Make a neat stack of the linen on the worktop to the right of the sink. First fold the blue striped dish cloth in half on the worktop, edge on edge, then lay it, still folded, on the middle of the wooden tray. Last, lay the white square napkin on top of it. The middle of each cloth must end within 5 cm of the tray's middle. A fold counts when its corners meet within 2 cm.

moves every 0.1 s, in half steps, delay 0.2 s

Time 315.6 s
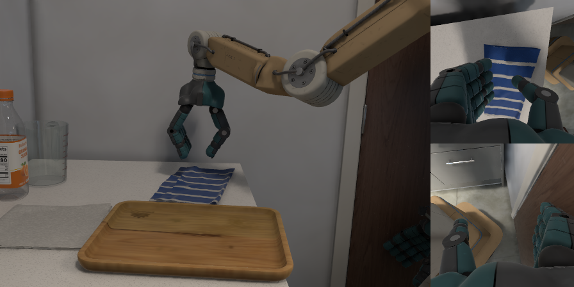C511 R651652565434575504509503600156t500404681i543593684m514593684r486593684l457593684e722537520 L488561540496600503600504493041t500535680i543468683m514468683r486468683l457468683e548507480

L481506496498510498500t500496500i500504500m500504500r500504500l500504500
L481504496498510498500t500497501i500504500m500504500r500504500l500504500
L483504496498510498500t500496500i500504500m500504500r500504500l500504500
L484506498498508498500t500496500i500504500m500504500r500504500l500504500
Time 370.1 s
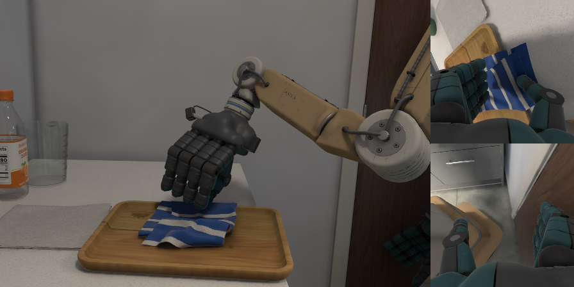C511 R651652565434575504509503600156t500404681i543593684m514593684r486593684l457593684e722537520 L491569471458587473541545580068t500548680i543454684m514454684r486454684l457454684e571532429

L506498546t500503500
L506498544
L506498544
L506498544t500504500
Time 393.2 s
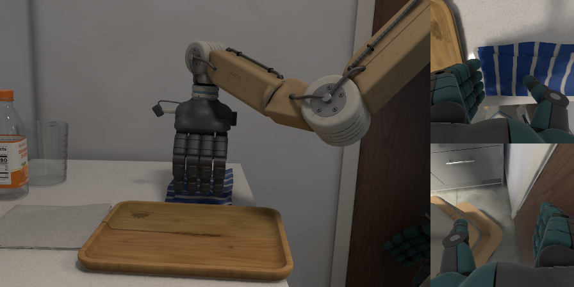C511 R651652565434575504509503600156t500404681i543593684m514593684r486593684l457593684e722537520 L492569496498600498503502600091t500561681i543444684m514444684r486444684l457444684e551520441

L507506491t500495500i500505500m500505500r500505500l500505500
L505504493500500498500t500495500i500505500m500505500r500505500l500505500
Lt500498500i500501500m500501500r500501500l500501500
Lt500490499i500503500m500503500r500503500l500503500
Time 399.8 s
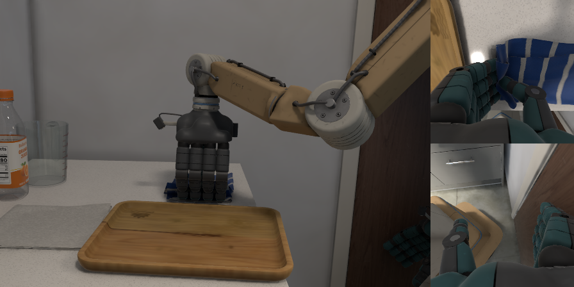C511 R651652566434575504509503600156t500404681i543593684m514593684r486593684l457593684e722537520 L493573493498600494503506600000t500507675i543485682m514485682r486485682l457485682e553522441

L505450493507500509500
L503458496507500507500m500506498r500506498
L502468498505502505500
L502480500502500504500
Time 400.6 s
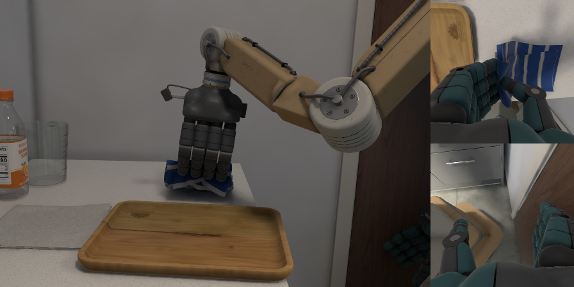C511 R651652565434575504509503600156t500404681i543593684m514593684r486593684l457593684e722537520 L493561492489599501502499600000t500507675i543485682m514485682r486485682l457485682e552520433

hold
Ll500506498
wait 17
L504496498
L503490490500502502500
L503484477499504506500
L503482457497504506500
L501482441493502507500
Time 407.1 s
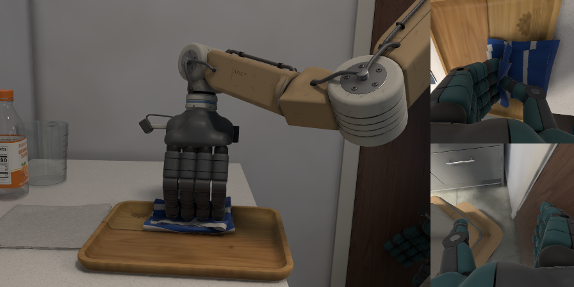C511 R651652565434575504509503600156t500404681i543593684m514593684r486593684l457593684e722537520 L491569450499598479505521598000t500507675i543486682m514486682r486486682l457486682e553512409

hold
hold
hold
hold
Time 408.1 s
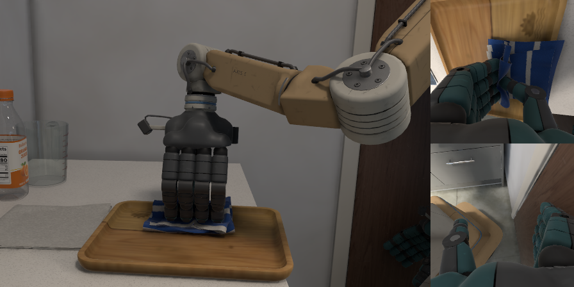C511 R651652565434575504509503600156t500404681i543593684m514593684r486593684l457593684e722537520 L491569447499598479505521598000t500507675i543486682m514486682r486486682l457486682e553509405

L502496469502500500500
L502496467
L502496467502500500500
L502498469504500499500
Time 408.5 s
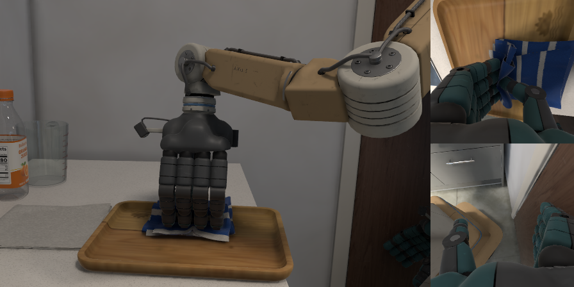C511 R651652565434575504509503600156t500404681i543593684m514593684r486593684l457593684e722537520 L491569440499598480505520598000t500507675i543486682m514486682r486486682l457486682e554505399

L500498470504500499500
L502498467504500499500
L502498467506500501500
L500496470
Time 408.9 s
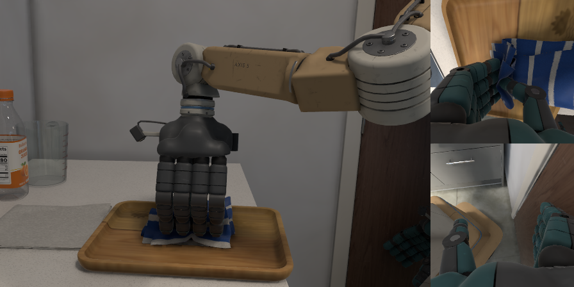C511 R651652565434575504509503600156t500404681i543593684m514593684r486593684l457593684e722537520 L490569433499598482505518598000t500507675i543486682m514486682r486486682l457486682e555499392

L501496478504500499500
L502496486
L503496492
hold
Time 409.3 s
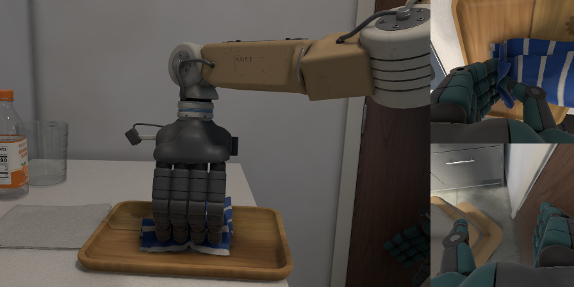C511 R651652565434575504509503600156t500404681i543593684m514593684r486593684l457593684e722537520 L490570427500599486505514599000t500507675i543486682m514486682r486486682l457486682e556494387

hold
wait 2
L502496500504500501500
L502498498508500501500
L503498496512500498500
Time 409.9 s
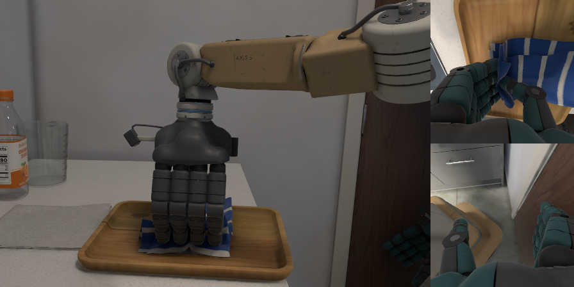C511 R651652565434575504509503600156t500404681i543593684m514593684r486593684l457593684e722537520 L490570427500599487505513599000t500507675i543486682m514486682r486486682l457486682e556493386

L503498496516500498500
L504496498514500500500t500490496
L504496498508500501500i500506498
L502496500504500501500
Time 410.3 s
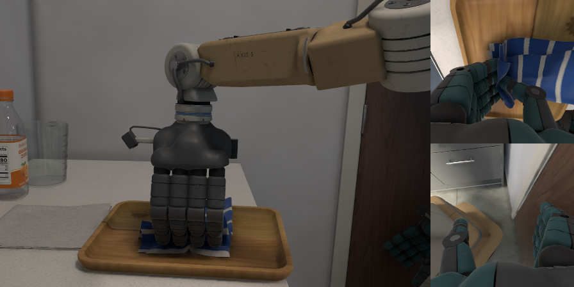C511 R651652565434575504509503600156t500404681i543593684m514593684r486593684l457593684e722537520 L490570426500600496505504600000t500507675i543486682m514486682r486486682l457486682e557489382

Lm500507498r500507498
Li500507498l500507498
hold
hold
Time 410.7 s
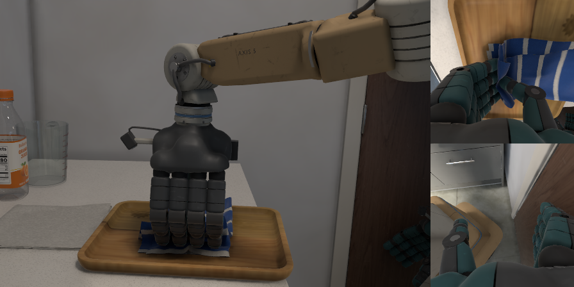C511 R651652565434575504509503600156t500404681i543593684m514593684r486593684l457593684e722537521 L490570426500600499505501600000t500507676i543486683m514486683r486486683l457486683e557488382

Lt500489495
hold
L504496499
L504500499i500507497
L504504499
L502506500
L502506502
L504506501
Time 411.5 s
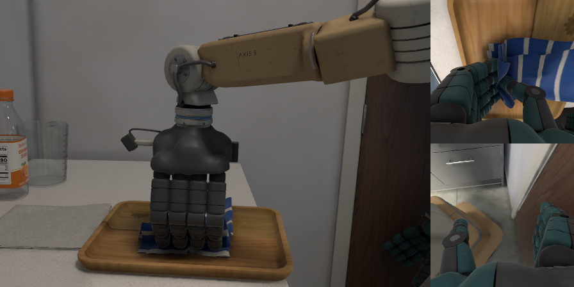C511 R651652565434575504509503600156t500404681i543593684m514593684r486593684l457593684e722537520 L490571426500600499505501600000t500507676i543486683m514486683r486486683l457486683e557489382

L502496500
hold
hold
L504496501
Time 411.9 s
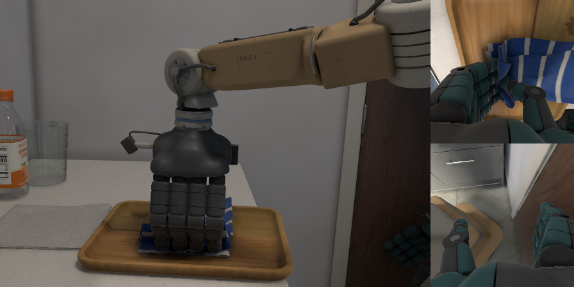C511 R651652565434575504509503600156t500404681i543593684m514593684r486593684l457593684e722537520 L490572426500600499505501600000t500507676i543486683m514486683r486486683l457486683e557489382

hold
hold
hold
hold
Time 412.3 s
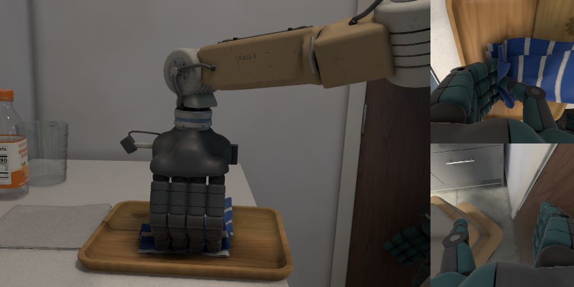C511 R651652565434575504509503600156t500404681i543593684m514593684r486593684l457593684e722537520 L490572426500600499505501600000t500507676i543486683m514486683r486486683l457486683e557489382

Lt500493497i500506498m500506498r500506498l500505498
Lt500502501i500502499m500502499r500502499l500502499
L504498498t500512504i500497500m500497500r500497500l500497500
L503498496i500498501m500498501r500498501l500498501
L503498494t500518504i500493501m500492501r500492501l500493501
L503498494t500509503i500498501m500496501r500496501l500497501
L503500494t500511501i500492500m500490500r500490500l500491500
L503500494t500506501i500498500m500494500r500494500l500495500
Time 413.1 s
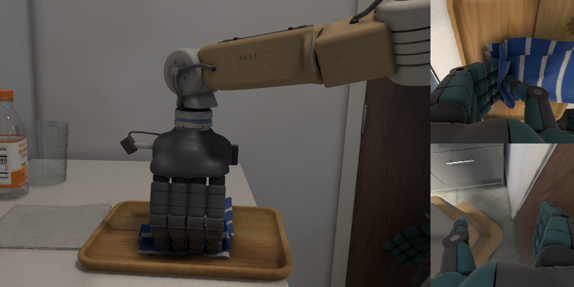C511 R651652565434575504509503600156t500404681i543593684m514593684r486593684l457593684e722537520 L490572425500600499505501600011t500519680i543482683m514482683r486482683l457482683e557488381

L503500494t500512501i500494500m500489500r500489500l500490500
L501498494t500509501i500499500m500493500r500493500l500494500
L503498494t500514500i500495500m500489500r500489500l500490500
L503498494500500500500t500510500i500499500m500497500r500497500l500498500
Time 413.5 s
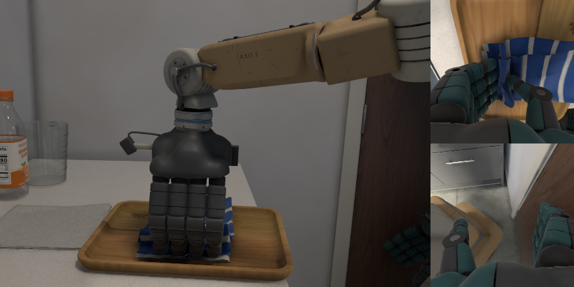C511 R651652565434575504509503600156t500404681i543593684m514593684r486593684l457593684e722537520 L490572424500600499505501600025t500526680i543475683m514475683r486475683l457475683e558487381

L503498494t500514500i500496500m500495500r500495500l500496500
L503498494t500511500m500498500r500498500
L503498496t500513500i500495500m500495500r500495500l500495500
L503500496
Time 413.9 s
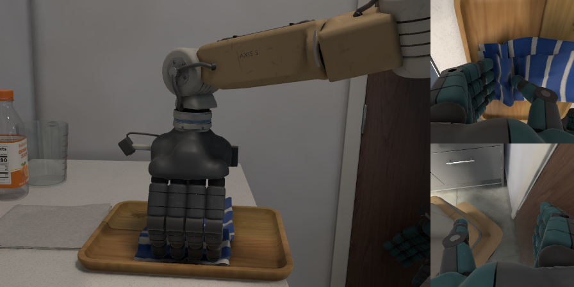C511 R651652565434575504509503600156t500404681i543593684m514593684r486593684l457593684e722537521 L490572422500600499505501600042t500537680i543469683m514469683r486469683l457469683e558486380

L501498494t500510500i500495500m500494500r500495500l500495500
L501498494t500508500i500495500m500493500r500494500l500494500
L503498494t500507500i500494500m500491500r500492500l500494500
L503498494t500507500i500494500m500490500r500491500l500494500
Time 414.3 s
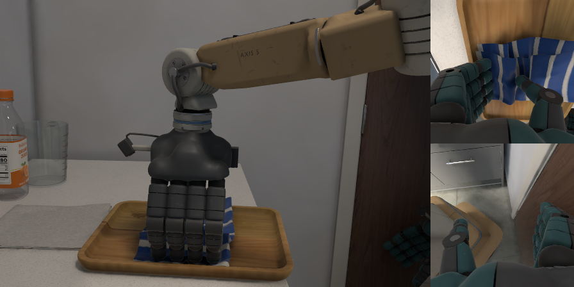C511 R651652565434575504509503600156t500404681i543593684m514593684r486593684l457593684e722537521 L490572421500600499505501600056t500547680i543464683m514464683r486464683l457464683e558486380

Li500495500m500490500r500491500l500494500
L502498502t500506500i500495500m500489500r500490500l500492500
L502498504i500496500m500490500l500493500
L503498506t500506500i500496500m500493500r500495500l500492500
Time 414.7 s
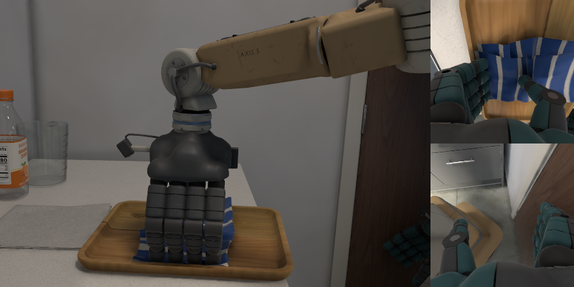C511 R651652565434575504509503600156t500404681i543593684m514593684r486593684l457593684e722537521 L490572420500600499505501600070t500552680i543457683m514457683r486457683l457457683e558486380

L503498506t500504500m500497500l500493500
L502498504r500499500l500494500
L504498503t500500501i500501500m500501500r500501500l500499500
Lt500495500i500502500m500502500r500502500l500502500
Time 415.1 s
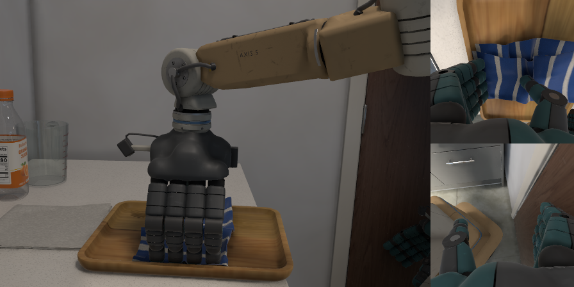C511 R651652565434575504509503600156t500404681i543593684m514593684r486593684l457593684e722537520 L490572421500600499505501600078t500555680i543452683m514452683r486452683l457452683e558486380

Lt500491500i500504500m500504500r500504500l500504500
Lt500491500i500504500r500504500
L502500500m500503500l500503500
Li500503500m500503500r500503500l500503500
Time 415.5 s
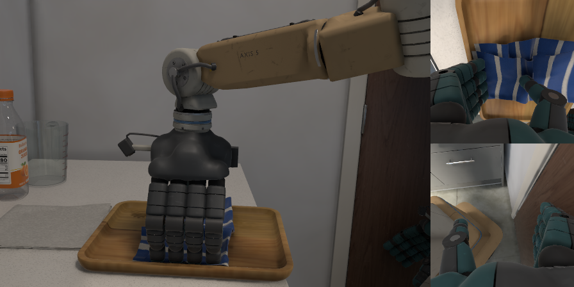C511 R651652565434575504509503600156t500404681i543593684m514593684r486593684l457593684e722537520 L490572422500600499505501600071t500551680i543454683m514454683r486454683l457454683e558486380

Lt500498500i500503500m500503500r500503500l500503500
hold
Li500502500m500502500r500502500l500502500
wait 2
L504492499
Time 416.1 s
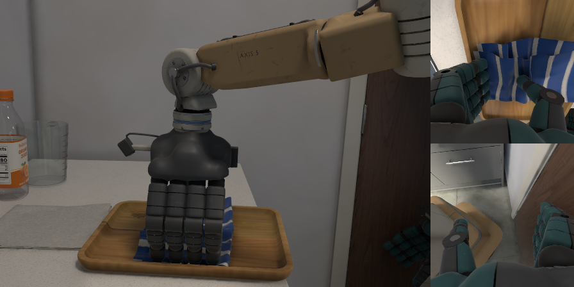C511 R651652565434575504509503600156t500404681i543593684m514593684r486593684l457593684e722537520 L490572422500600499505501600064t500547680i543458683m514458683r486458683l457458683e558486380

L504482499
L502470502t500501500i500499500m500499500r500499500l500499500
L501458506t500500501
L499460510t500505500i500494500m500494500r500494500l500494500
L496472515t500503500i500496500m500496500r500496500l500496500
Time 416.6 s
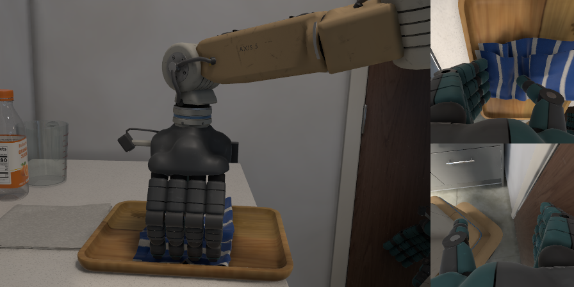C511 R651652565434575504509503600156t500404681i543593684m514593684r486593684l457593684e722537521 L489568422500600499505501600064t500547680i543458683m514458683r486458683l457458683e557481379

L494484517t500505500i500494500m500494500r500494500l500494500
L494492515t500503500i500497500m500497500r500497500l500497500
L494494517t500505500i500494500m500494500r500494500l500494500
L496494517t500503500i500498500m500498500r500498500l500498500
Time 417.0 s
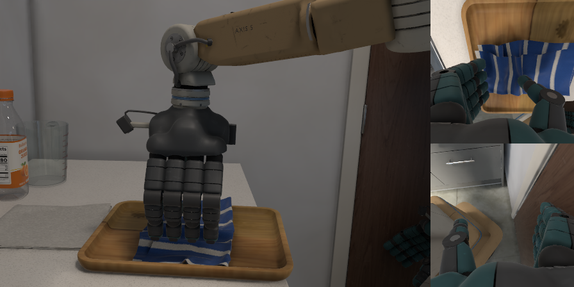C511 R651652565434575504509503600156t500404681i543593684m514593684r486593684l457593684e722537521 L488563425500600499505501600072t500551680i543453683m514453683r486453683l457453683e555481380

L496494517t500505500i500495500m500495500r500495500l500495500
L496494517t500503500i500499500m500499500r500499500l500499500
L496496515t500506500i500494500m500494500r500494500l500494500
L494494515t500504500i500499500m500499500r500499500l500499500
